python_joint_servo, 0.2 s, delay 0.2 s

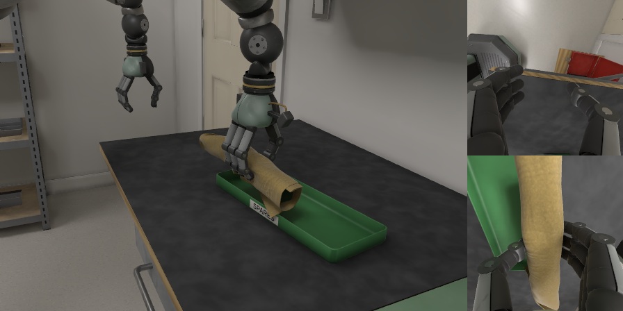R joints 118 48 -130 98 -69 16 -50, 541 -342 100, -1 2 -100, -100 -10 1, 40, tips 0 -31 145, 23 28 146, 0 27 147, -23 25 147. L joints 114 43 -123 108 -69 11 -29, 515 252 96, 1 0 -100, 100 -1 1, 64, tips 0 42 145, 23 -40 147, 0 -40 147, -23 -40 147. Torso joints 686. Base. Camera 111 -976 407, 48 80 -35, 86 -51 2
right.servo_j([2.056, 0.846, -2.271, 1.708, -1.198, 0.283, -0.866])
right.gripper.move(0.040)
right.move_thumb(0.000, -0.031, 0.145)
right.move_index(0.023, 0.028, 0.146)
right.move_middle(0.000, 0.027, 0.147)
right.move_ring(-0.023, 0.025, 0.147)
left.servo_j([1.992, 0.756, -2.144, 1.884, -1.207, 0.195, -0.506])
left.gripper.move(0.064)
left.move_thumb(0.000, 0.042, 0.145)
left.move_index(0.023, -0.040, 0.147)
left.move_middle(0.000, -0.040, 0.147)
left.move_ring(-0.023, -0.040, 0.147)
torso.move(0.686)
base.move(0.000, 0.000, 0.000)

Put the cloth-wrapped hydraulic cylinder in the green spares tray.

right.servo_j([2.045, 0.899, -2.294, 1.523, -1.239, 0.312, -1.118])
right.gripper.move(0.025)
right.move_thumb(0.000, 0.000, 0.133)
right.move_index(0.023, 0.012, 0.142)
right.move_middle(0.000, 0.010, 0.142)
right.move_ring(-0.023, 0.008, 0.141)
left.servo_j([1.993, 0.758, -2.144, 1.886, -1.207, 0.194, -0.506])
left.gripper.move(0.065)
